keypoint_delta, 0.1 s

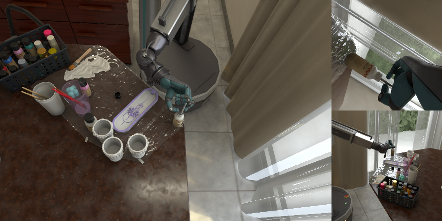R 118 695 349, 11 18 -98, 99 2 11, 0, tips 18 32 105, 19 62 105, 7 34 80, -8 30 73, -17 31 64. Camera 1587, 8 89 45, 100 -9 0

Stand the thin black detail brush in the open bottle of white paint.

R500500500495500500504500501t500499499i499502500m500502505r500501503l500501502
